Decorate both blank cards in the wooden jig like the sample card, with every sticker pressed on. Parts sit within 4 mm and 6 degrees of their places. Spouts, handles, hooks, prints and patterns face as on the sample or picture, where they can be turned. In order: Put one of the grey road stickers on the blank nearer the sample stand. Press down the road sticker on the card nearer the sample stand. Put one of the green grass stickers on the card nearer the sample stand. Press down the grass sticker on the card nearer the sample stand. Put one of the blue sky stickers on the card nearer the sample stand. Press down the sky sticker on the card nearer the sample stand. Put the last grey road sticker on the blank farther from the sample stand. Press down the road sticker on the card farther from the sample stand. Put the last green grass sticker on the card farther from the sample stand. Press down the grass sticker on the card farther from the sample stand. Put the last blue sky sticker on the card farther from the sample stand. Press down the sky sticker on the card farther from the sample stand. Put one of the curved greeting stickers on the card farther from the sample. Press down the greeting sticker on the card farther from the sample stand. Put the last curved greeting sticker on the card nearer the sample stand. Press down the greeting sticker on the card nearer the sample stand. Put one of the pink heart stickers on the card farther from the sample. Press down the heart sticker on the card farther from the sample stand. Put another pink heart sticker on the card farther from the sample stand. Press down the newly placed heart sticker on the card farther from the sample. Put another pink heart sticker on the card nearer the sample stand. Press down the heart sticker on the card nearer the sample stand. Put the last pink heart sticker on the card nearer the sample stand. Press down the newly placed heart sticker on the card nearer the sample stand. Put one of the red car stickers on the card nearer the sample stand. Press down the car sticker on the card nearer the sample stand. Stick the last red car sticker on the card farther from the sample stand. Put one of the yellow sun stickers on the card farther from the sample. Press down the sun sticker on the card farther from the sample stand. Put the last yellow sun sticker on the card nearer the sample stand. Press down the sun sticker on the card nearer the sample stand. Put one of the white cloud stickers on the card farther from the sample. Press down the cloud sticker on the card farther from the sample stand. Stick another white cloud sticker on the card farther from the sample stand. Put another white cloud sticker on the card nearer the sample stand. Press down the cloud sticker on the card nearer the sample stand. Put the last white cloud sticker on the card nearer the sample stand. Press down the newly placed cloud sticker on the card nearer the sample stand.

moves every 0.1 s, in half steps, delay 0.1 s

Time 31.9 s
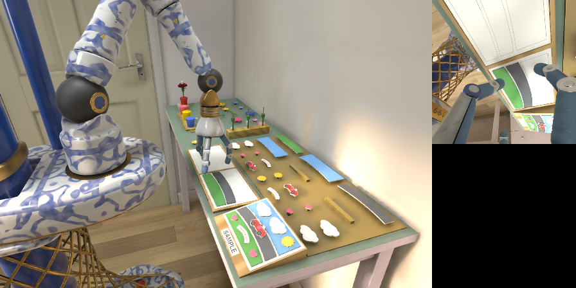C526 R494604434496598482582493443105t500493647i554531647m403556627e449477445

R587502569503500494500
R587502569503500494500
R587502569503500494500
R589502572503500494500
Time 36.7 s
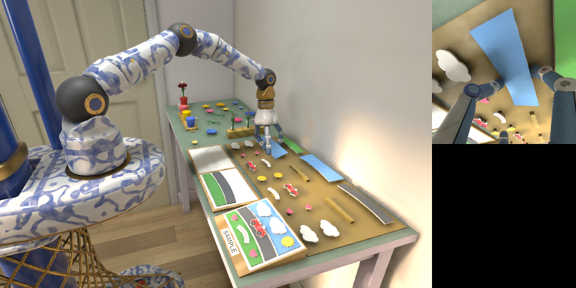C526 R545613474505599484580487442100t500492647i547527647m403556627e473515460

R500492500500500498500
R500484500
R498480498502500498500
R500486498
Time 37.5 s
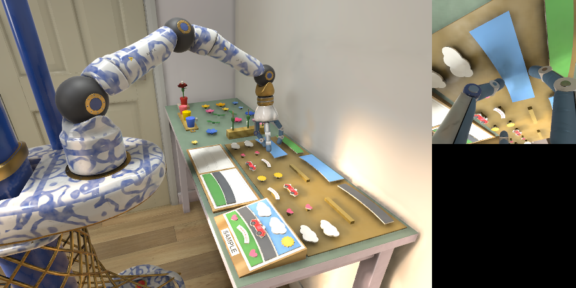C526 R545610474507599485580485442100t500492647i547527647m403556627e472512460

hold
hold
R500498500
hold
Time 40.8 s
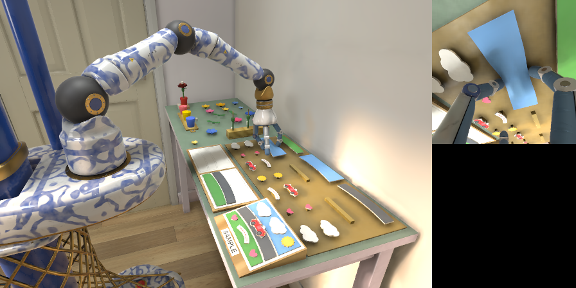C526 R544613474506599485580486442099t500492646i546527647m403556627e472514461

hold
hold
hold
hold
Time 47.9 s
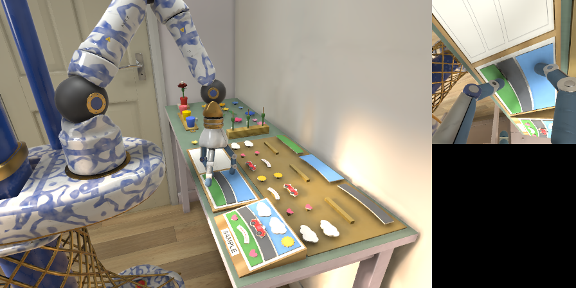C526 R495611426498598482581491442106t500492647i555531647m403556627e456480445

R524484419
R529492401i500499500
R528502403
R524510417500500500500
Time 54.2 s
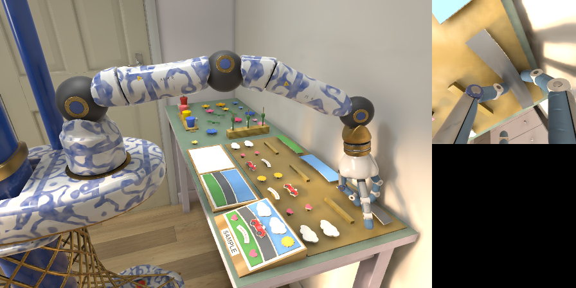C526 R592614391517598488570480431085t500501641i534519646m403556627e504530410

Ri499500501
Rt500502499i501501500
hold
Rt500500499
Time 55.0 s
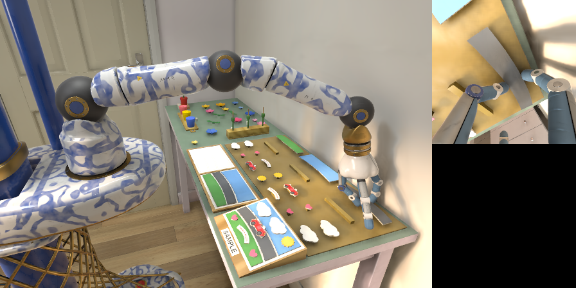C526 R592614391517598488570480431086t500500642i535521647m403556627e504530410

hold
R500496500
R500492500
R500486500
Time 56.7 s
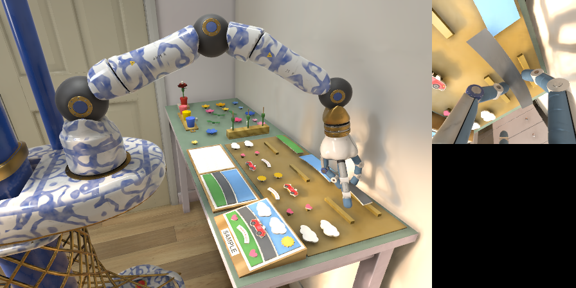C526 R579604399518598489570479431087t500501642i536520647m403556627e496509421

R406498559e446444553
R409500557e445448544
R409500557e443454542
R409500557e442458538
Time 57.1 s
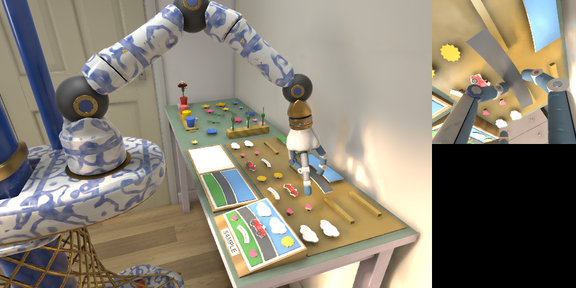C526 R560604411518598489569479431087t500501642i536520647m403556627e484496433

R409500557e440462536
R409500557e440466534
R409500557e438470533
R409498557e437472531
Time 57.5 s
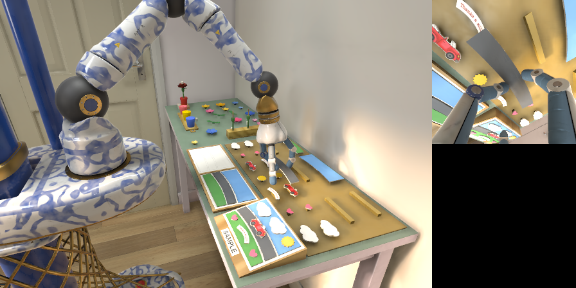C526 R541605423518598489570479431087t500501642i536520647m403556627e471488440

R411498558e435476529
R411500558498500502500e433478529
R411500558
R411500558
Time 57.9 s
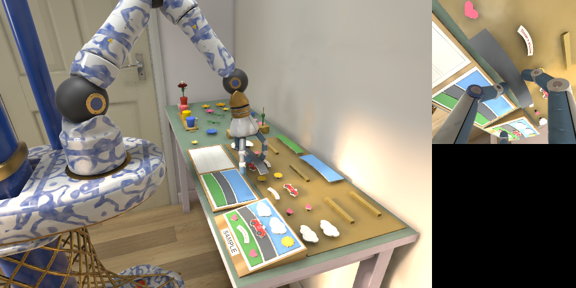C526 R522604436518598488570479431087t500501642i536520647m403556627e457482446

R411500558
R411498558
R409500557
R411508556
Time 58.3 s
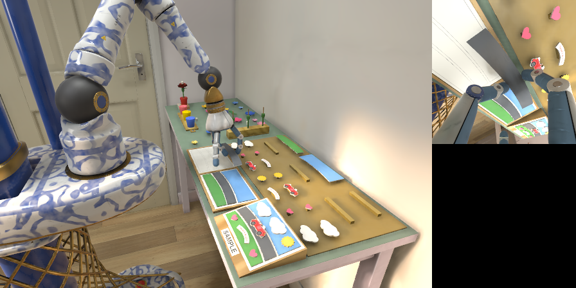C526 R503604448518598488570479431087t500501642i536520647m403556627e442479451

R420516551
R444526536
R467534519
R487524508
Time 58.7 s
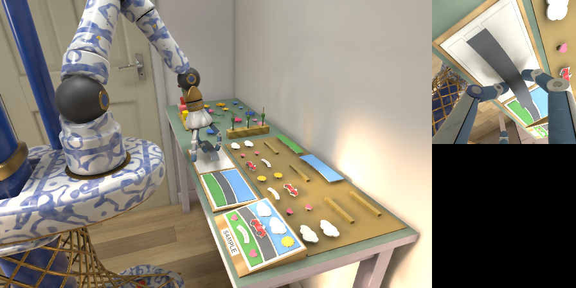C526 R487607458517598488570479431087t500501642i536520647m403556627e430480456

hold
R500500500
hold
R502502500
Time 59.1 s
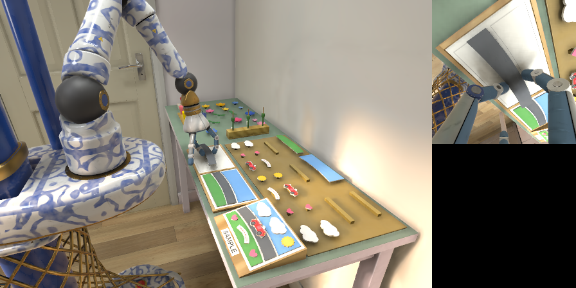C526 R485611459517598488570479431087t500501642i536520647m403556627e430481457

R500508502502502500500
R500516502
R500516502
R500512500
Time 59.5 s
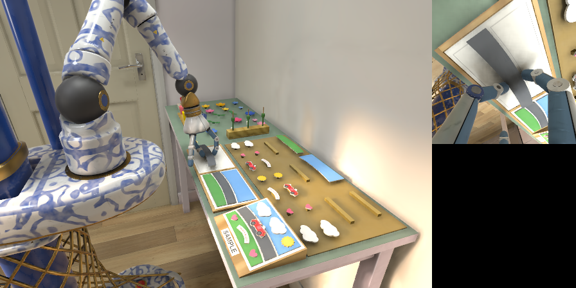C526 R485612459517598489569480431087t500501642i536520647m403556627e432482458

hold
hold
hold
Ri502501501
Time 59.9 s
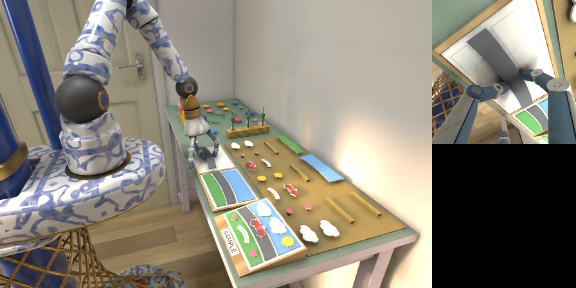C526 R485614459517598489569480431087t500501642i536520647m403556627e433483459

hold
hold
Ri502501500
hold
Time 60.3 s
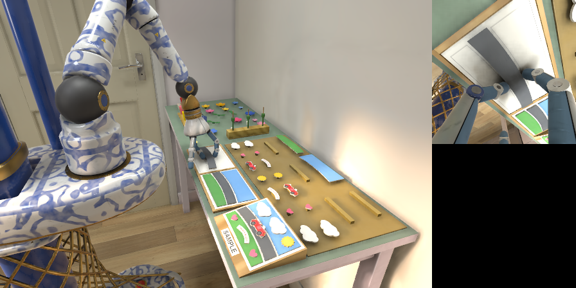C526 R485614459517598489569480431088t500501642i537521648m403556627e433483459

hold
Ri501501500
Ri501501500
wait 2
Rt500501499i508505499
R498498500
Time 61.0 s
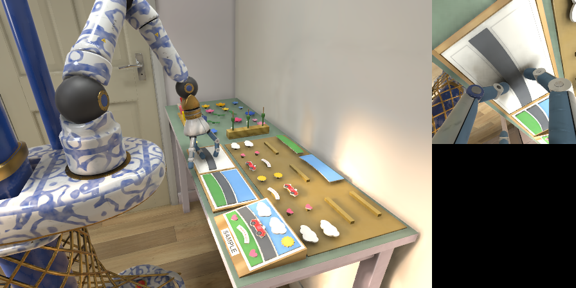C526 R485614459517598489569480431090t500501642i539523648m403556627e433483459

R486488496499500508500t500501499
R475478492496500516500t500501499
R467482491493500519500
R465496491493500519500
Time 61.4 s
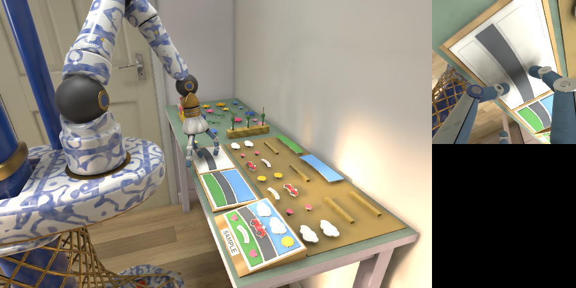C526 R482612459512599488570483431096t500502641i547527647m403556627e432481457

R477508495496502514500
R490514497
R498512500500500502500
R498506502i500499500
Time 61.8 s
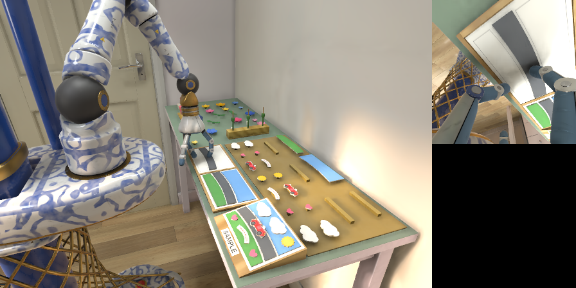C526 R477612457503599485571487431097t500503640i547528646m403556627e433482457

R493494519i499498501
R486482542i499496501
R479488560
R477502563i500499500
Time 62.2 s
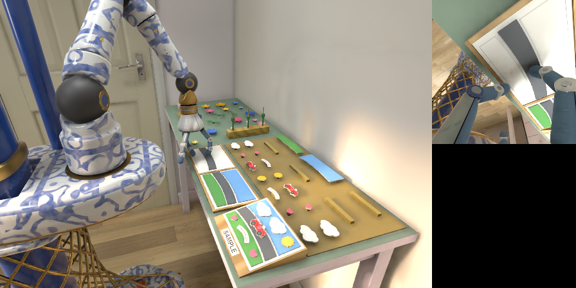C526 R475611462503599485571487431096t500503640i547527647m403556627e430482458

R486514542i500501500
R494518515
R500512500
R499506494i502502500
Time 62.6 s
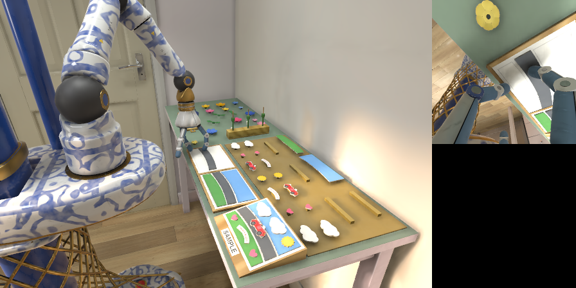C526 R472612470503599484571487431096t500503640i546526646m403556627e426485461

R506494475i503502501
R516482448i504503501
R526482417i501501501e531472470
R529492399i499499500e541476468
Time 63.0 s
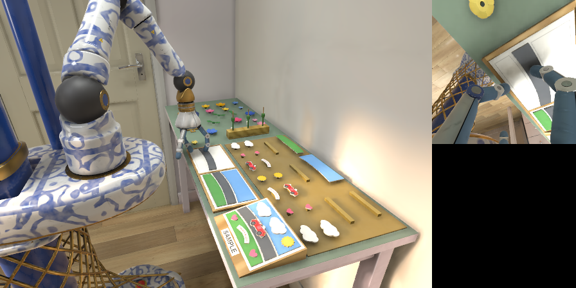C526 R474611465503599485571487431098t500503640i549528647m403556627e428482459

R529504401i498499500e551484471
R524510419e550492477
R515514452i499499500e536502491
R505516482e520510503
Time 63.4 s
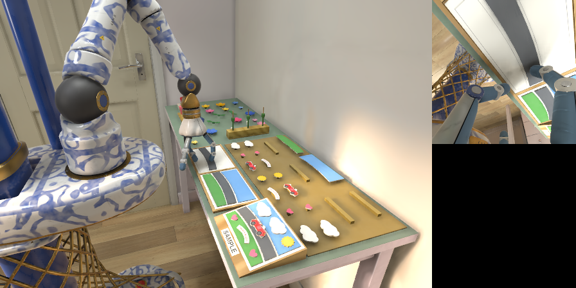C526 R479611446502599485571488431098t500503640i548528647m403556627e438478452

R501512496
Ri499500500
Ri497500501
hold
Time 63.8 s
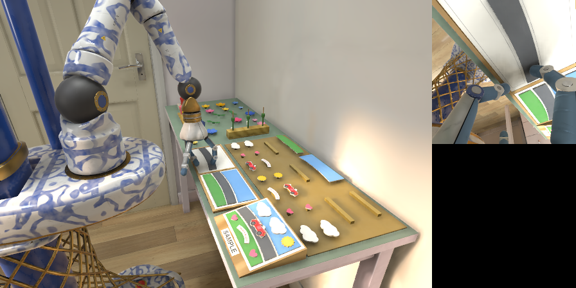C526 R480612444504599485571487431097t500503640i548527646m403556627e440479452

R498502500i496500502
R502486502i495501503
R509470505i494501503
R540468520500500500500i498500501
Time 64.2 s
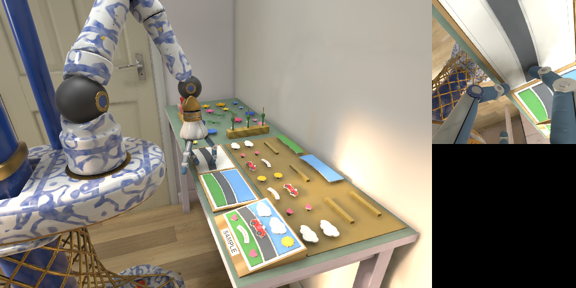C526 R481611444503599485571487431096t500503640i545528648m403556627e439478452

R570476533500500498500i502499499
R589488541501500496500
R593496544501500496500i503500498
R595500544501500496500
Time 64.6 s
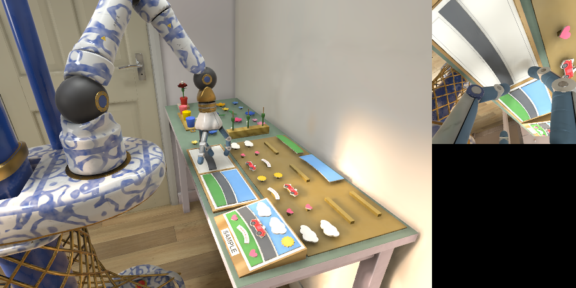C526 R495606451505599485571486431096t500503640i545527648m403556627e441480453

R595502544501500496500
R595502542503498494500
R595500542503498494500
R595500542503500494500
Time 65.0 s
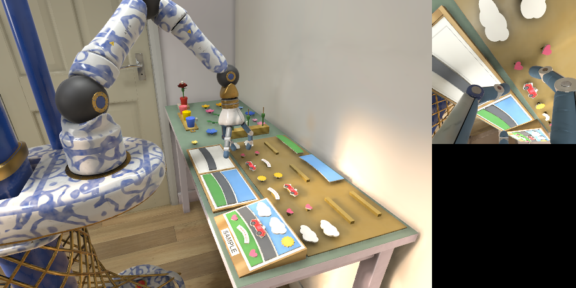C526 R515606460507599485571485431096t500503640i547527646m403556627e450489458

R595502544503500494500e546556517
R595502544
R595502544503498494500
R595502544503500494500
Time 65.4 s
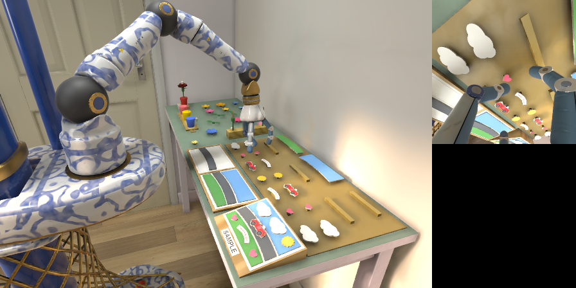C526 R535606469509599486571483431097t500503640i547527646m403556627e460501462

R595502544503500494500
R595506544503500494500
R589510541503498494500
R564522530503498494500
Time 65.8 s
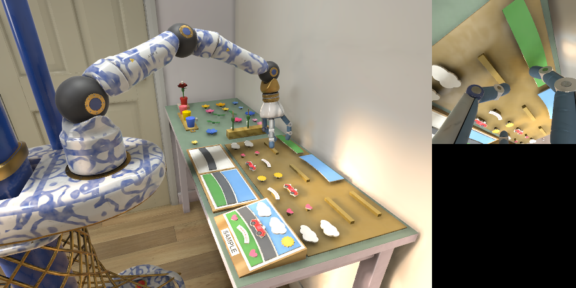C526 R555607478512598486570482431097t500503640i547527646m403556627e473516460

R540528518503500494500
R519520509
hold
hold
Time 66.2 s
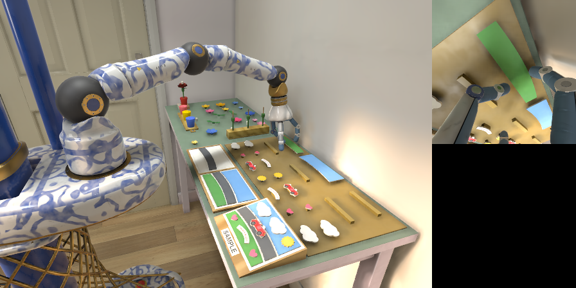C526 R562612481515598487570481431097t500503640i547527646m403556627e481529457

hold
R500508502500498498500t500499501
R502514502
R504514501
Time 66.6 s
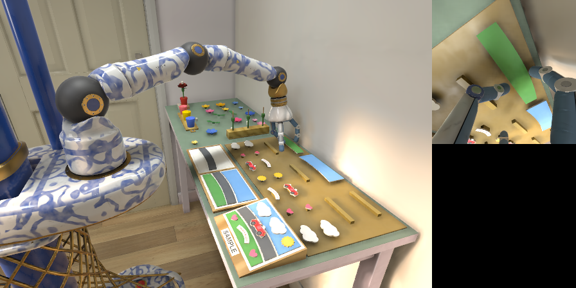C526 R562613482515598487570480432096t500502641i547527646m403556627e481529457

R504510499
hold
hold
hold
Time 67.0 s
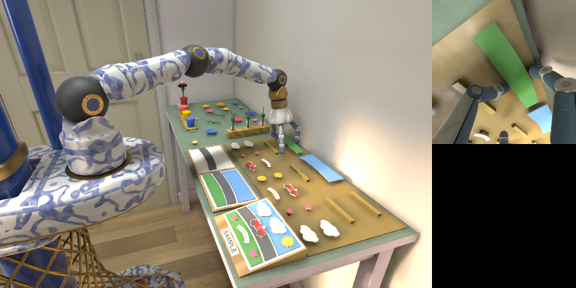C526 R563614482516598487570480432096t500502641i547527646m403556627e482531457

R500500500i495497500
hold
Ri495497500
Ri496497500
Ri495496500
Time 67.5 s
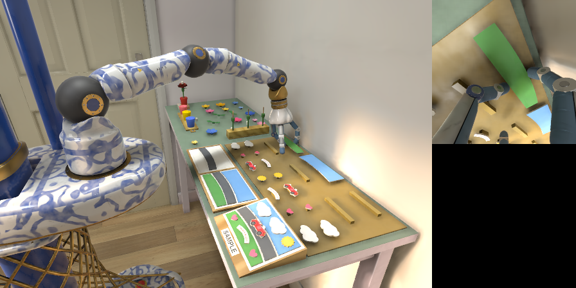C526 R563614482516598487570480432094t500502641i544526647m403556627e482531457

Ri495496500
Ri495496499
Rt500499501i495496500
Rt500498501i496498500
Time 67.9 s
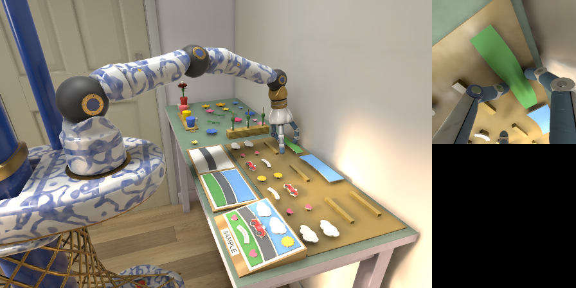C526 R563615482516598487570480432090t500502641i540522646m403556627e482531457

Rt500498501i498500500
Rt500498501i501502500
Ri503504500
Rt500501499i502502500
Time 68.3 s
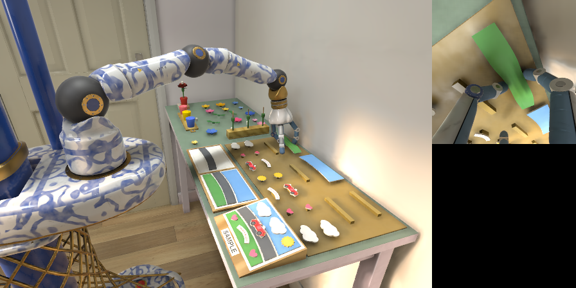C526 R563614482516598487570480432089t500499643i539523646m403556627e482531457

Rt500502499i502501500
hold
Ri500498500
hold
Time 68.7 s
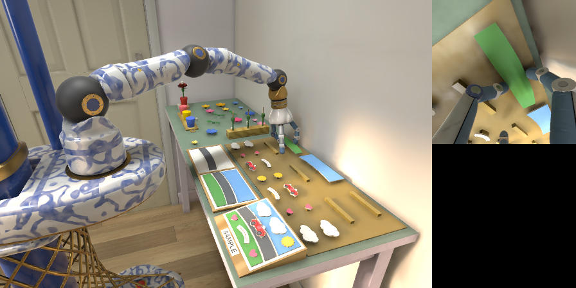C526 R563614482516598487570480432091t500501642i542525647m403556627e482531457

Rt500501500
hold
Ri498500500
R500496500
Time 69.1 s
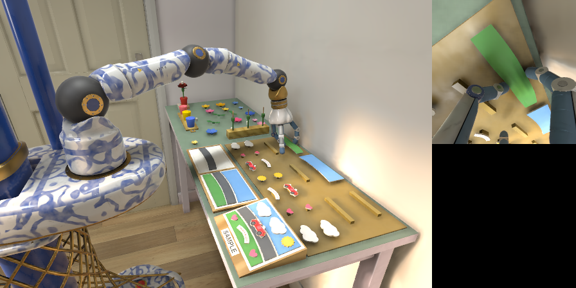C526 R563614482516598487570480432092t500501642i542523647m403556627e482531457

R500492500t500499499
R500484500i498500500
R500482500
R500486500
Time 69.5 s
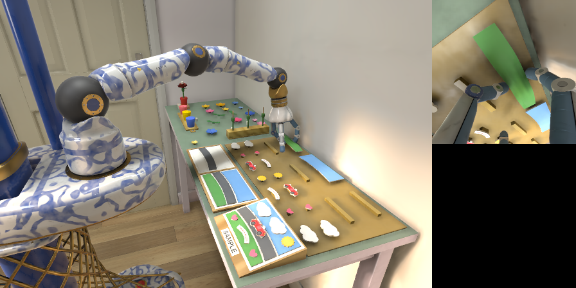C526 R563612482516598488570480432091t500500641i541524647m403556627e482530457

hold
hold
hold
R490482497t500501500i500498500
R479466495
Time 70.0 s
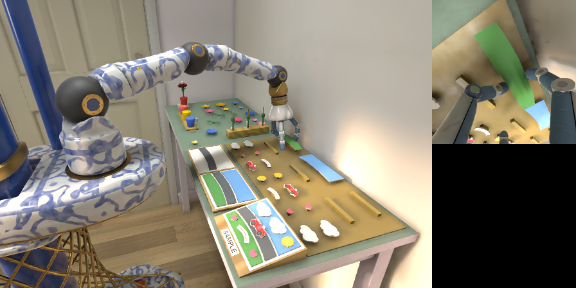C526 R563611482516598487570480432090t500500641i541524647m403556627e481529457

R451462487
R425474477500500500500t500501500
R405484472i498500500e419412527
R397492471
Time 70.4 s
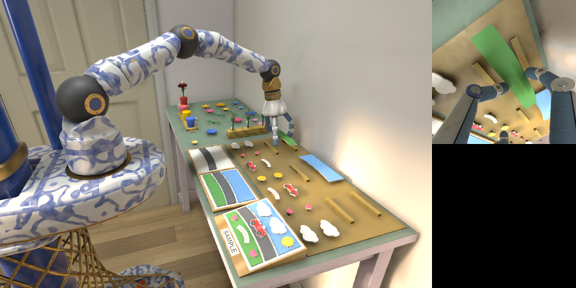C526 R554605479516598488570480432091t500501641i542523647m403556627e472514461

R397498471
R397500469
R399500469
R399498471
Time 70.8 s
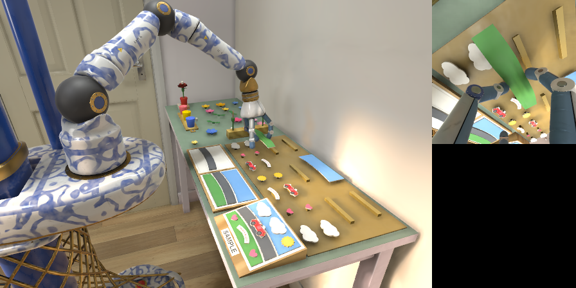C526 R532604473516598489570480432091t500501641i541524647m403556627e456499463

R399498471
R399500471
R399500469
R399500469
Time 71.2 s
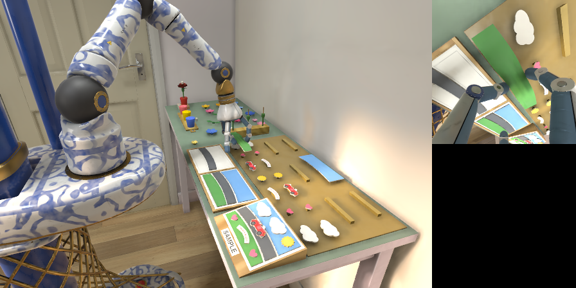C526 R511604467516598489570480432091t500501641i541524647m403556627e443488460

R399498471500500502500
R399500471
R403506472
R411514475
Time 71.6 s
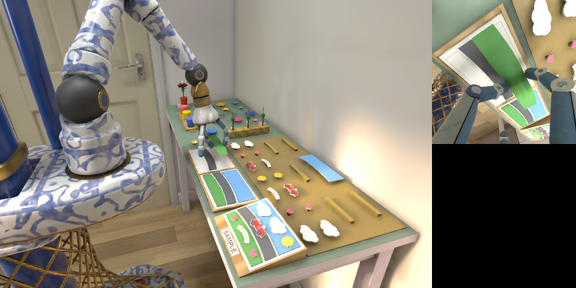C526 R490604461516598489571481432091t500501641i541524647m403556627e431479455

R436524480
R463530489
R485522494
hold
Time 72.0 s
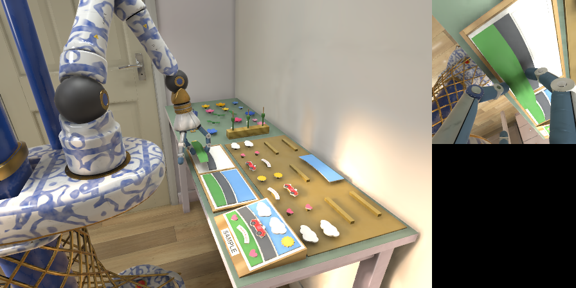C526 R476609457516598489571481432091t500501641i541524647m403556627e426478454

R500500500
hold
hold
hold
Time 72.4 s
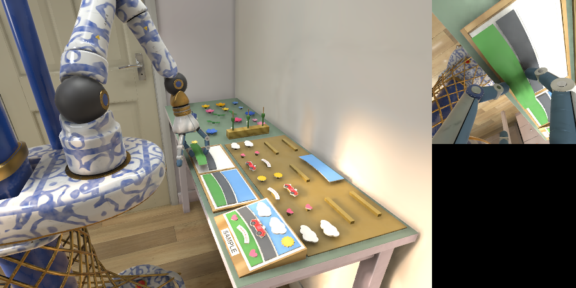C526 R476610456515598488571481432091t500501641i541524647m403556627e427478454

R500508502500502500500
R498516502
R498516502
R498510500
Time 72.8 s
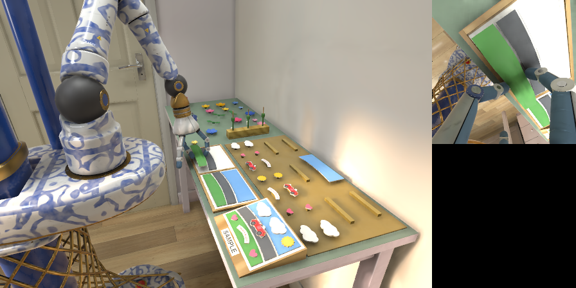C526 R475612457515598488570481431091t500501641i541524647m403556627e427479455

hold
hold
hold
Rt500499500i502501500
Rt500499501
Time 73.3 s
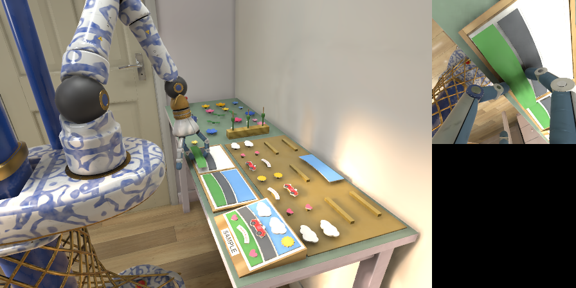C526 R475613457515598488570481431091t500501641i541524647m403556627e428480456

hold
Ri502501500
Rt500501499i502501500
Rt500501499i502501500
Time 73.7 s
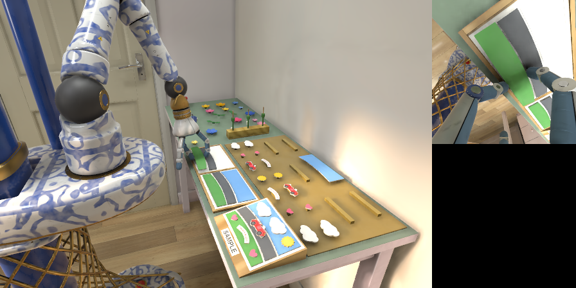C526 R475613457515598488570481431092t500500642i543525647m403556627e428480456

Ri502501500
Ri502501500
Ri502501500
Ri502501500
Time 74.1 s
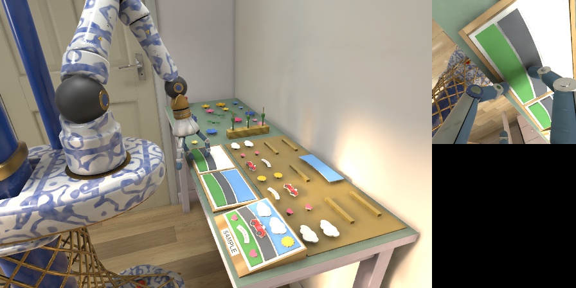C526 R475613457515598488570481431095t500501641i546526647m403556627e428480456

Ri502501500
Ri502501500
R498498500498500502500t500501499i511507500
R482492495497500506500
R467486489496500512500t500501499i509505500
R458490486495500518500e489490490
